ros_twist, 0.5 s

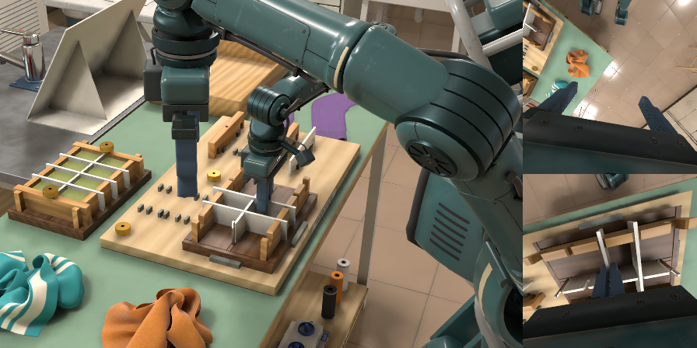R 347 -337 81, 1 -1 -100, 42 91 0, 4. L 469 117 447, 0 0 -100, 0 100 0, 110. Base. Camera 438 844 867, -6 -85 -52, -100 5 3

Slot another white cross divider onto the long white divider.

right_twist: {linear: {x: 0.001, y: -0.001, z: -0.011}, angular: {x: 0.00, y: 0.00, z: 0.00}}
right_gripper: {position: 0.000}
left_twist: {linear: {x: 0.000, y: 0.000, z: 0.000}, angular: {x: 0.00, y: 0.00, z: 0.00}}
left_gripper: {position: 0.110}
cmd_vel: {linear: {x: 0.000, y: 0.000}, angular: {z: 0.000}}
